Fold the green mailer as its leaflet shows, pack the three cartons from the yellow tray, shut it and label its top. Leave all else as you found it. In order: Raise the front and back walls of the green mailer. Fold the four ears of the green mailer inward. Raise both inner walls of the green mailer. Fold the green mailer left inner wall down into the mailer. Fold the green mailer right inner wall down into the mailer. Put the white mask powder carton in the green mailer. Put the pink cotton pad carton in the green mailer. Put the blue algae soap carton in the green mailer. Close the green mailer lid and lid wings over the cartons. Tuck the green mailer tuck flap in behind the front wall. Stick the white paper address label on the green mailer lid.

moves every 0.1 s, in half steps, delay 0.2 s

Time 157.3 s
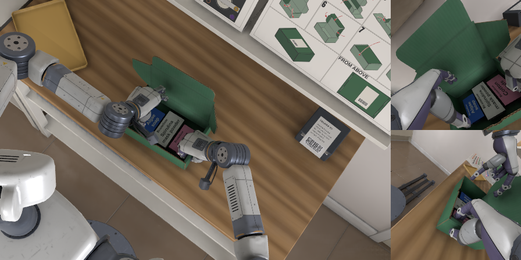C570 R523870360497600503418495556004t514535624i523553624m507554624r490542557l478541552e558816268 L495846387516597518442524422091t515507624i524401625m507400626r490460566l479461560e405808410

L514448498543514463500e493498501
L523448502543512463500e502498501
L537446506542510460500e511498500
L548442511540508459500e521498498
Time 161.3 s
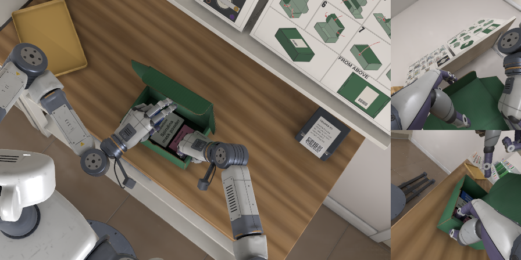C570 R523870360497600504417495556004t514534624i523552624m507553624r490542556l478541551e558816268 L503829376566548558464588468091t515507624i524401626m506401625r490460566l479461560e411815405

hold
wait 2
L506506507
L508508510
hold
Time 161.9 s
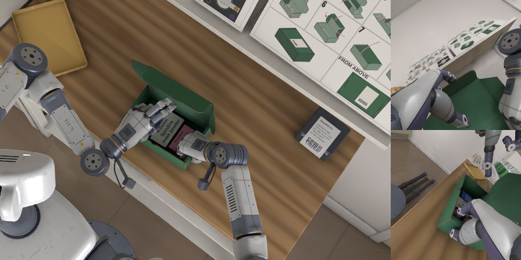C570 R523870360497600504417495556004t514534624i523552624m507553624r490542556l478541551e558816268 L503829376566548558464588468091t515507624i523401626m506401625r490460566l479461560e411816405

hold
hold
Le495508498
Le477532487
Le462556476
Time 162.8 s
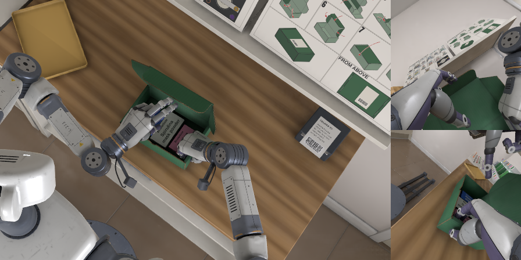C570 R523870360497600504417496556004t514534624i523552624m507553624r490542556l478541551e558816268 L504829376566548558464588468091t515507624i523401626m506401625r490460566l479461560e402828399

Le462558448
Le466556445
Le468554439
Le473550439
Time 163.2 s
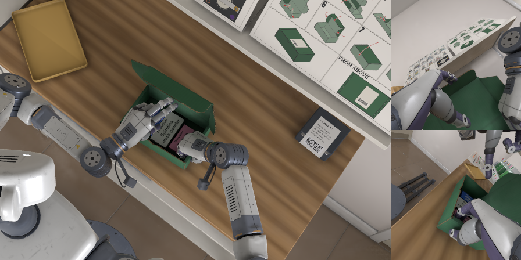C570 R523870360497600504417495556004t514534624i523552624m507553624r490542556l478541551e558816268 L504829376566548558464588468091t515507624i523401626m506401625r490460566l479461560e395840388

Le482532457
hold
hold
hold
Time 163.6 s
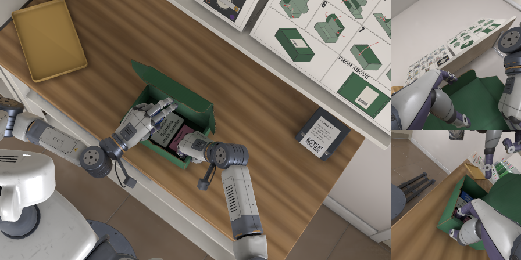C570 R523870360497600504417495556004t514534624i523552624m507553624r490542556l478541551e558816268 L503829376566548558464588468091t515507624i523401626m506401625r490460566l479461560e391847380

L494518513491506516500t500487500i500511499m500513500
L485532519480512530500
L479536523475514537500t500489500i500510499m500512500
L481536522475516537500t500489500i500513500m500512500e476462544
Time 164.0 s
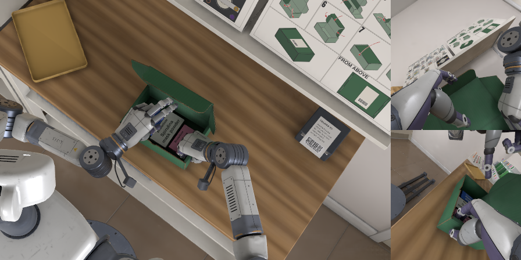C570 R523870360497600504417495556004t514534624i523552624m507553624r490542556l478541551e558816268 L502832377564555554457584466076t515499625i523408626m506408625r490460566l479461560e388845382

L481538522474516539500t500488500i500514500m500512500e480454550
L482538520474516539500t500489500i500512500m500511500
L482538520474516539500t500492500i500505500m500505500
L482538520474516539500t500498500i500502500m500503500
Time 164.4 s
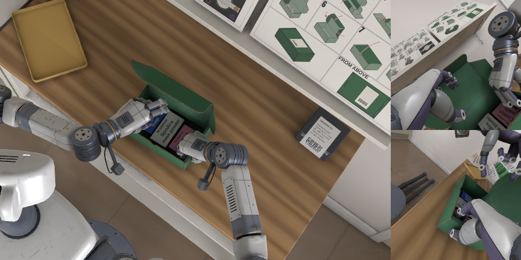C570 R523870360497600504417495556004t514534624i523552624m507553624r490542556l478541551e558816268 L497840380551578536433562459046t515485625i523424625m506423625r490460566l479461560e383837391

L480536524476518538500t500501500i500499500m500500501
L475528526480522535500t500495499i500504500m500504499l500500499
L465512533487530529500t500499500i500499500m500501500l499500500
L457498537491536525500t500491499i500504500m500504499r500500499l500500499
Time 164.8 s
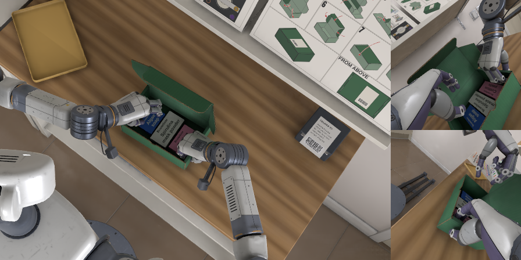C570 R523870360497600504417495556004t514534624i523552624m507553624r490542556l478541551e558816268 L491847383531594517415535460039t515481625i523427625m506427626r490460566l479461560e380826400

L451492539495540522500t500501500i500499500m500498500r500500501l500500501
L450490539495542522500t500501500l501500500
L451488541495544522500
L451488541494544519500
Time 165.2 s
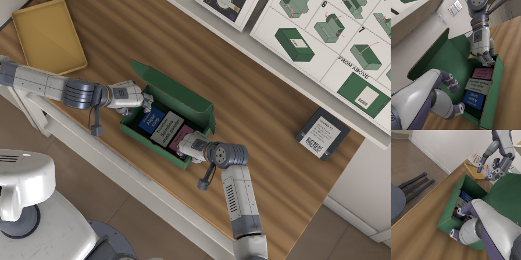C570 R523870360497600504417496556004t514534624i523552624m507553624r490542556l478541551e558816268 L481847389517598506403518483033t515477624i523429625m506429625r490460566l479461559e369810406

L453492545494544513500
L454496547494542504500
L457502555493542492500
L460506563492542483500
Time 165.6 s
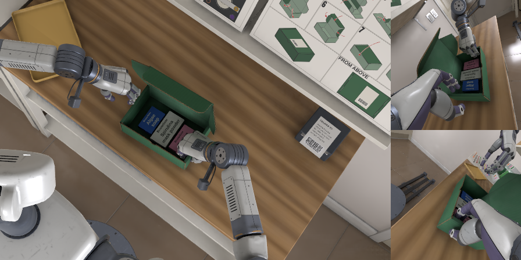C570 R523870360497600504417495556004t514534624i523552624m507553624r490542556l478541551e558816268 L470844397507600499401507513036t515478624i523427625m506427625r490460566l479461559e361800407

L461508568491542481500
L463508567490542478500
L477508564486536472500
L493510558483530470500
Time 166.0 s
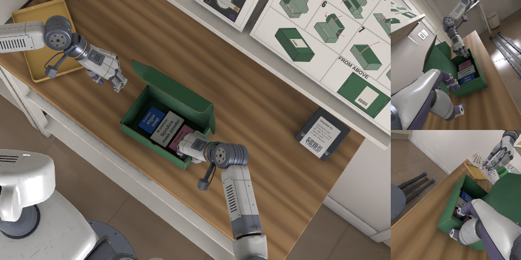C570 R523870360497600504417495556004t514534624i523552624m507553624r490542556l478541551e558816268 L461844409517598491411519540036t515478624i523427625m506427625r490460566l479461559e355800404

L510510555478522466500
L523510552476518465500e556542508
L528512554475514467500e572540511
L535510558478512470500e586534513
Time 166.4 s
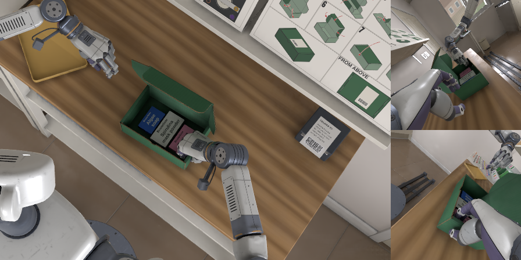C570 R523870360497600504417496556004t514534624i523552624m507553624r490542556l478541551e558816268 L460845420536590473427545552036t515478624i523427625m506427625r490460566l479461559e363808405

L551508562485508480500
L567508556493504490500
L579506520
L577506484499500502500
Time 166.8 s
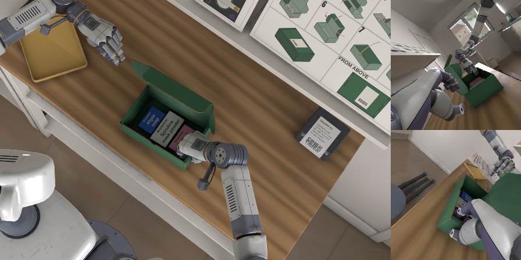C570 R523870360497600504417496556004t514534624i523552624m507553624r490542556l478541551e558816268 L469845430549577459442564550036t515478624i523427625m506427625r490460566l479461559e383814408

L541506463
L501506459
L478510457e436506491
L479510455
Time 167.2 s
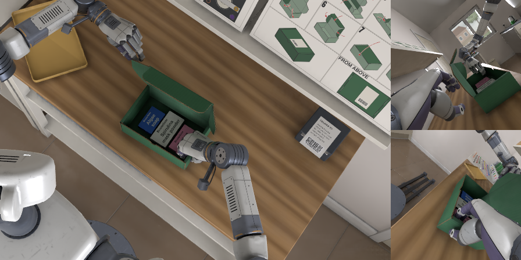C570 R523870360497600504417495556004t514534624i523552624m507553624r490542556l478541551e558816268 L480845426549577458442564550036t515478624i523428625m506427625r490460566l479461559e386816407

L494508451501494503500
L508506449504488506500i501498501
L519504454505476509500
L522500462504464511500i502495501
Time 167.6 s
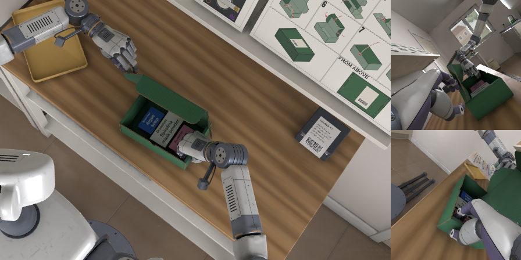C570 R523870360497600504417496556004t514534624i523552624m507553624r490542556l478541551e558816268 L476846416549578461440563549034t515478624i523431624m506427625r490460566l479461559e374816404

L525498469504456511500
L527498475505454509500i501495501e453472496
L537498477505456509500m500498501e473462507
L538500480503464508500i499500500m500496502e491458516
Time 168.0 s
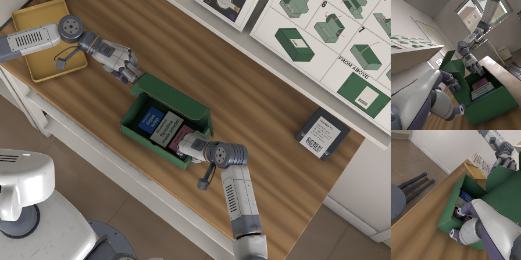C570 R523870360497600504417496556004t514534624i523552624m507553624r490542556l478541551e558816268 L480846409552582477424557533035t515478624i525427625m506430624r490460566l479461559e362813402

L517504497499494502500i499502499m501494502
R500532500 L488508521497526497500m501494502
L467512538497544492500
L462510544496548489500m500496501
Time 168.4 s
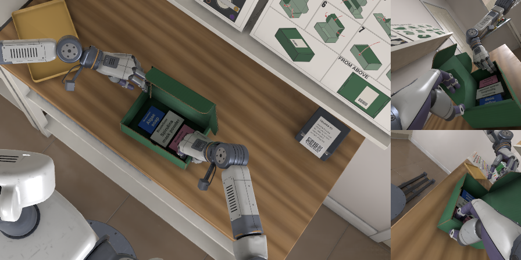C570 R523871360497600504418495556004t514534624i523552624m507553624r490542556l478541551e558816268 L483845406552584485419554522035t515478624i524427625m506429625r490460566l479461559e361811403

L463510549495548491500
L465508548494546493500m500499500
L478506534495528496500m500502499
L492504518
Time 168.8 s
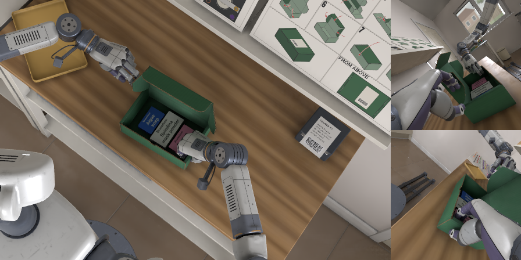C570 R523871360498600504417496556004t514533624i523552624m507552624r490543556l478541552e558816268 L475847413549580467434560545037t515478624i524427625m506425626r490460566l479461559e369816404

L501502507500504500500
L504502506500502500500m500501500
hold
R503530499t503523492i498492497m499492496r500501500 L502500505497498501500
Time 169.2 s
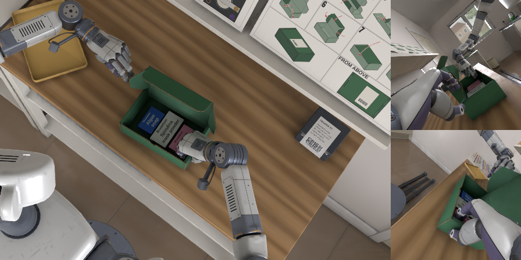C570 R523871360498600504417496556004t514533624i523552624m507552624r490543556l478541552e558816268 L472847415548579461439561550036t515479624i524427625m506427625r490460566l479461559e372816404

R503524499t501508498i499497499m499497499r500501500 L487484505485488500500
R503514499t500499500i500501500m500501500r500499500 L477470507470478498500
R503506499t500497500i500503500m500503500r500499500 L499468513473478497500e476512485
R503494497t500496500i500505500m501505500 L531476514482486496500
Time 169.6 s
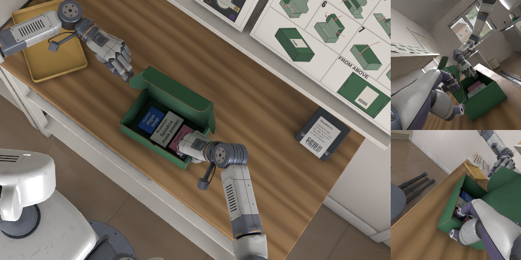C570 R523871360497600503417496556005t514532625i523552624m507553624r490544555l478541551e558816268 L471844415550576459437565543036t515479624i524427625m506427625r490460566l479461559e366816403

R502474495498498504500t501486500i501518501m500518501r500499502l500499502 L533486509492494499500
R500454489500498504500t501489499r500498506l501498506
R501442483504498506500t501494500i501512501r500499505 L500500500
R507438475507498510500r500498504l500499503e514472465
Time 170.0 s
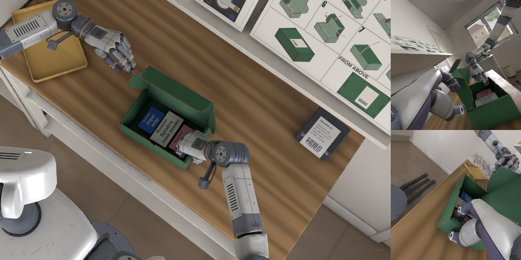C570 R523867359496600502417495555027t514523625i523564625m508565625r490542557l478541553e559814267 L475840418555570455435570529036t515479624i524427625m506427625r490460566l479461559e369818402

R534444469512496521500t500501500i500502500m499501500r500499505l500500502
R563454467518496532500t500501500
R580462473523496541500r500500502l501500502
R583464482522498543500r500501501
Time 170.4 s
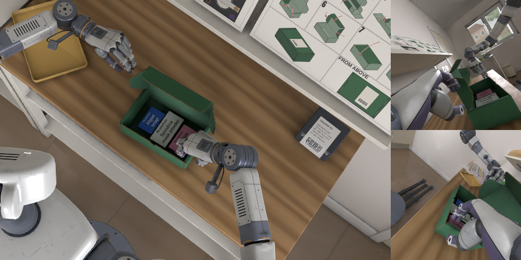C570 R527855354485598509417483553037t515520624i524572625m507572625r490540564l478539558e560810258 L474840418555570455435570529036t515479624i524427625m506427625r490460566l479461559e369818402

R575466508520500544500
R568468535514502546500
R561472554510502546500
R554474564508502541500e490516599
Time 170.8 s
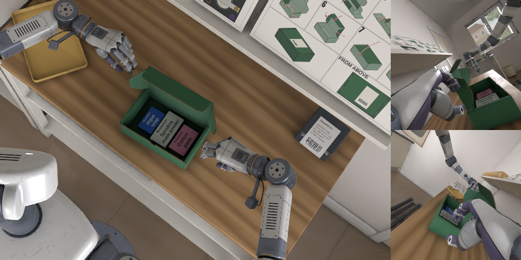C570 R542846353456587523427450547037t515521625i524572625m506572625r490540566l479539559e559814259 L474839417555570455435570529036t515479624i524427625m506427625r490460566l479461559e369818402

R533478572507502529500e489504598
R510482570503502517500
R496490547501500507500
hold
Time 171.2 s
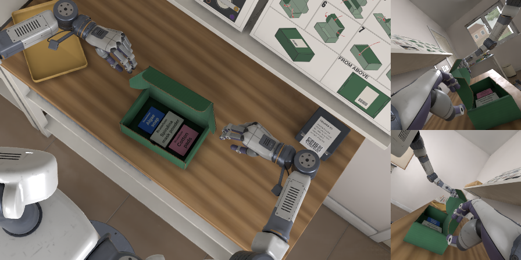C570 R551840367436571529444431545037t515521625i524572625m506572625r490540566l479539559e556816278 L475840417555570455435570529036t515479624i524427625m506427625r490460566l479461559e369818402

hold
hold
hold
hold
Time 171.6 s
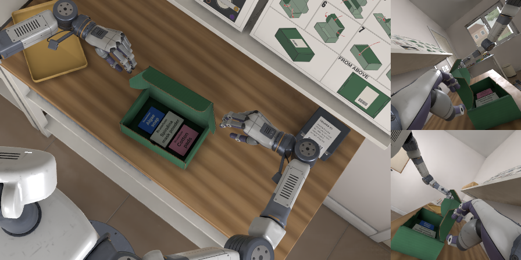C570 R550839371434570529445429544037t515521625i524572625m506572625r490540566l479539559e556816281 L474840417555570455435570529036t515479624i524427625m506427625r490460566l479461559e369818402

R499502502 L498500499
L497498497
L497498497
hold
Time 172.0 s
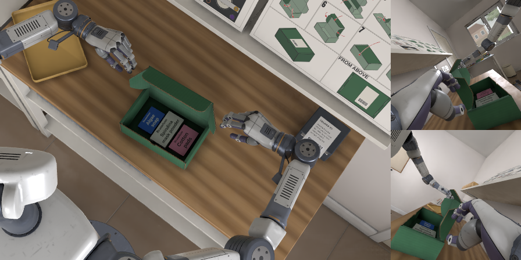C570 R550840371434570529445430545037t515521625i524572625m506572625r490540566l479539559e556816281 L474840417555570455435570529036t515479624i524427625m506427625r490460566l479461559e368818402

L498500499
hold
hold
R492500507 L511500494
R480498515497502501500 L526500486
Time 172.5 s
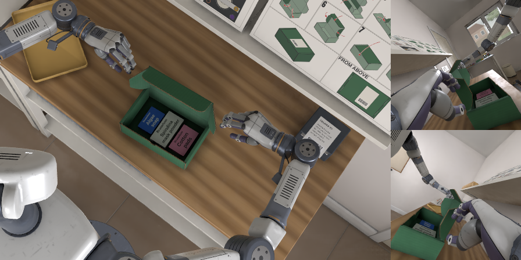C570 R550840371434570529445430545037t515521625i524572625m506572625r490540566l479539559e556816281 L474839417555570455435570529036t515479624i524427625m506427625r490460566l479461559e368818402

R468498516 L531500481
R465498509 L524500480
R476500509 L519500491500500500500
R490500517 L520500505
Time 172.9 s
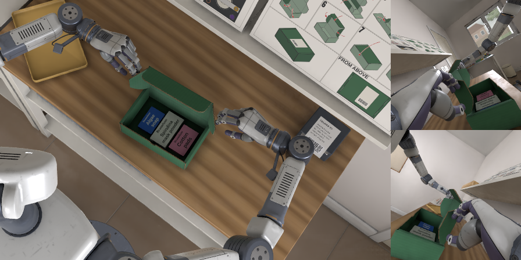C570 R545839374434570528445430546036t515521625i524572625m506572625r490540566l479539559e555817281 L479839414555570455435570529036t515479624i524428625m506427625r490460566l479461559e370819402

R501500527 L522500514
R504502530i500502501 L523500517i500499501
R499500522 L517500510
R492498507 L510500498
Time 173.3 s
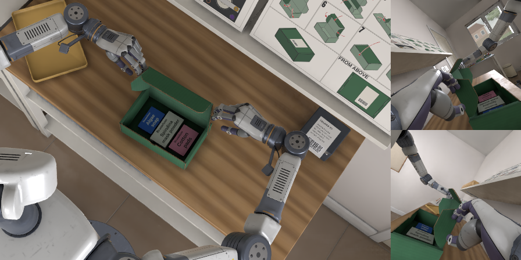C570 R544839378434570528445430546036t515521625i524571625m506572625r490540566l479539559e554817285 L483839415555570455435570529036t515479624i524428625m506427625r490460566l479461559e375820403

R487500501501500498500i500504501 L507500490
R484500502 L508500486
R488502503 L509500491i500496500
Ri501507501
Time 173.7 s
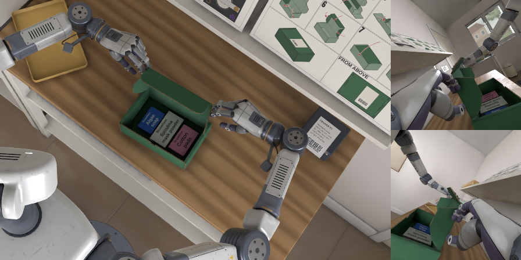C570 R542839379435570529445430545035t515521625i523569625m506572625r490540566l479539559e554818286 L485839415555570455435570529034t515479624i523431625m506428625r490460566l479461559e377820403

Ri501508500m500501501 Li501493501
Rm500502501 Lm500498500
Ri501509500 Li501492501
Rm501502501 Li501492501
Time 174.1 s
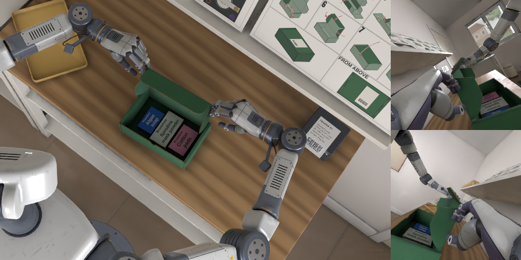C570 R542839379435570529445430546035t515521625i524569625m506572625r490540566l479539559e553818286 L485839414555570455435570529033t515478624i524431625m506429625r490460566l479461559e377820403

Ri501509501 Li501491501m500497501
Ri501510502
Li501490501
R491500496503500499500i500510502 L500502489503500499500e493496501
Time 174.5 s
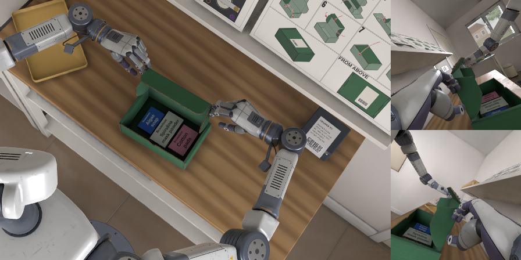C570 R542839379435570529445430546036t515521625i524570624m506572625r490540566l479539559e554818286 L485839414555570455435570529034t515478624i524430625m506428625r490460566l479461559e377820403

R482504485509500495500i500510501 L493506477509500495500i500489501m500497501e477498496
R476510471516500490500i500511501e508510453 L485510465515500491500
R469518462519498487500m500502500 L479516455521502488500i501490501
R466526458522498486500 L477524450524502487500
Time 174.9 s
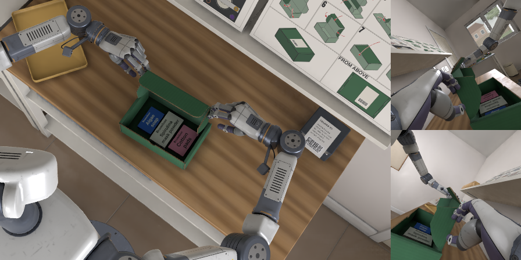C570 R540840377437570533443429542036t515521625i523571625m506572625r490540566l479539559e554819280 L483840412558571459437570533035t515478624i523428625m506428625r490460566l479461559e372820402

R464534458524500485500i501510501 L477534450526502486500
R465542460527500484500 L478544453526500486500
R468550464527500484500 L480550456527500484500i501491501m501497501
R474554471525498483500i501510501 L485552460526500486500
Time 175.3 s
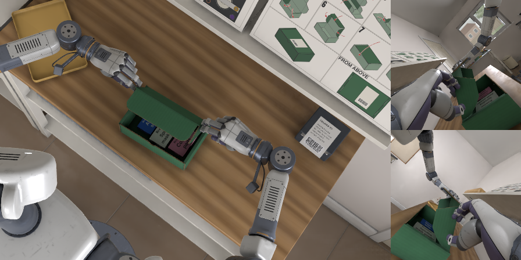C570 R535846368445570545435429529037t515521625i523572625m506573625r490540566l479539559e553824266 L478846403565570471445570545036t515478624i524427625m506427625r490460566l479461559e363823396

R478554477523498484500 L489554466524502485500e479520473
R481554483522500486500 L494554475524502487500i500491501m501498502
R484550491519500487500e487518481 L497550481520502489500m501498502
R488536497513500491500 L501536487514500493500
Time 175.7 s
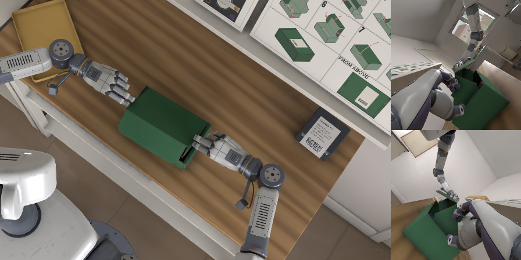C570 R532856362452566557428433517037t515521625i524573625m506573625r490540566l479539559e549829258 L474856398573566483453567558036t515478624i524427625m506427625r490460566l479461559e357828390

R491520500507500494500 L504520491
R493498506498500499500m501501502 L508500497499500502500i500491501
R498476510489500506500 L512478503490500508500
R502460516482500511500 L514462508483500512500
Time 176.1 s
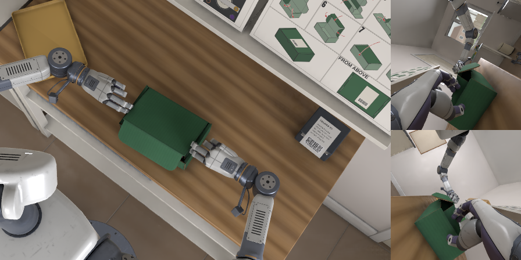C570 R531860362455565561425435513036t515521625i524572625m506572625r490540566l479539559e549830257 L474859397575565487455565561036t515478624i524428625m506428625r490460566l479461559e356830388

R504456521479498512500i501511501m500503501 L517456512481500513500
R504464520482498511500 L515464511483500512500
R501480512489500506500 L508480506490500508500
R503492503i501512501 L500492504
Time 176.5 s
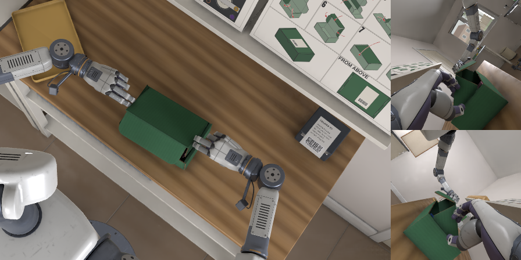C570 R533852364449568552430431521036t515521625i524572625m507572626r490540566l479539559e551827261 L476852399570569478449568553036t515478624i523428626m507428626r490460566l479461559e359826392

R505496498497500501500m500503500 L493496506497500501500
R518496490i501510501m500501500 L483496512m500498500
R532498482m500499499e508486493 L467500520i501495500m500501499e480484500
R537498477i500499500m500498499 L463500523i501502500
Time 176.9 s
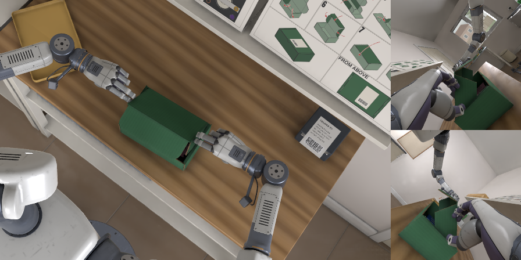C570 R535850364448569550432431523042t515521625i524580626m507575626r490540566l479539559e552826262 L474850401569569476449569551040t515478624i524421626m507425627r490460566l479461559e358825393

R522500486i499492499 L478500514i500507499m499502499
Ri499491499 L494500504i499507499
Ri500494499
Ri500497500 Li500502500
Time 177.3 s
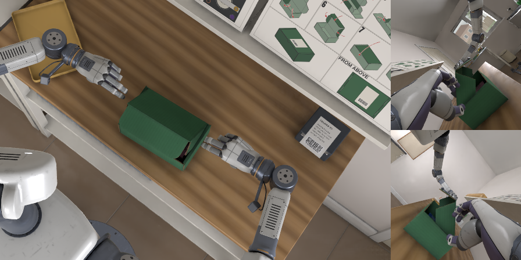C570 R540850361448569550432431523039t515521625i524576626m507573625r490540566l479539559e553824260 L469850404568569477448569551037t515479624i524426626m506427625r490460566l479461559e355823393

R506502507495500498500 L494490493499498508500t500508500i500493500m500492500
R517508521479502493500 L482468481494494524500
R529514533467504490500 L473450472491490535500
R534516537464504488500 L475444467490486537500
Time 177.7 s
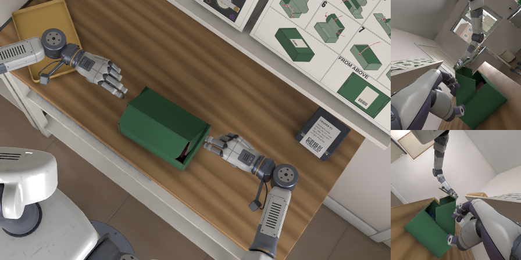C570 R542851362450573546430434528037t515521625i524573626m507573625r490540566l479539559e554823263 L468848402564574476442565549048t515484624i524422625m506421625r490460566l479461559e352819394

R533516539462502487500 L489446462492482536500
R533516539462502487500 L507452455497478531500
R533518539464504488500 L522458451501474527500e498440523
R527520537469504490500 L531462450501472522500e514450526
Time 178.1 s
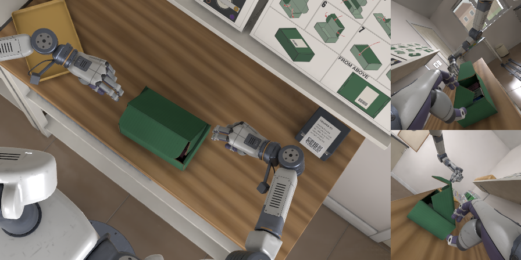C570 R549855369457587525426450545037t515521625i524573626m507573625r490540566l479539559e556817277 L465837394546587480422550538052t515486624i523420625m506419625r490460566l479461559e346804397

R521518536474502490500 L537466451503472519500
R510524542480502491500 L544472452503472517500
R498532552487500494500 L548476452504472515500
R479536561493500497500 L558482454504468515500e589536531
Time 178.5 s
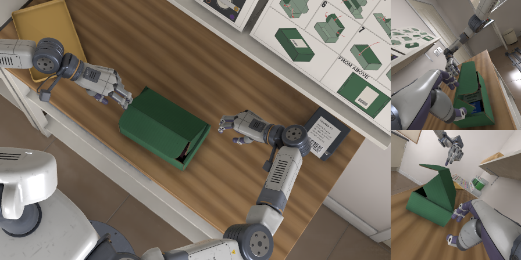C570 R553860377463593509424465555037t515521625i524573626m507573625r490540566l479539559e554812292 L472831384535593490410537522052t515487624i523420625m506419625r490460566l479461559e352797403

R453534564496500498500 L571492455503466512500
R431534561 L582500454500466509500
R414528553e475518522 L589506453499466506500
R422518542 L592510452499466506500
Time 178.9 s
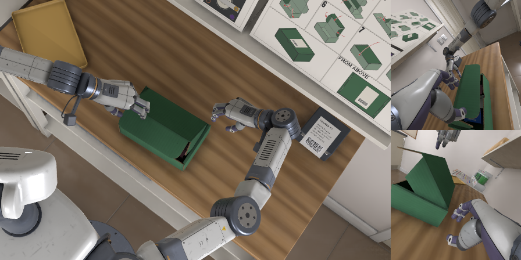C570 R545867389464593505424468556037t515521625i524573626m507573625r490540566l479539559e546813307 L485829375528596498404528502052t515487624i523420625m506419625r490460566l479461559e374807409

R458508520 L593512454502466505500
L576512462502474505500
L540506479501486503500
L510502493
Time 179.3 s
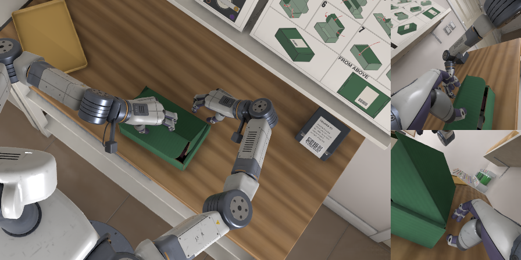C570 R534870395464593505424468556037t515521625i524573626m507573625r490540566l479539559e544815309 L503831366524597504405524481052t515487624i523420625m506419625r490460566l479461559e404816406

hold
hold
R500500500
hold
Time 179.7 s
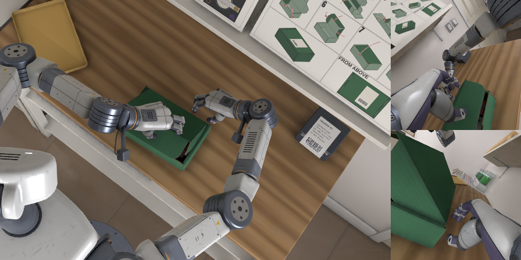C570 R534869395464593505424468556037t515521625i524573626m507573625r490540566l479539559e544815308 L504831365523597505405524479052t515487624i523420625m506419625r490460566l479461559e406817405

L503502499
L502500501
hold
hold
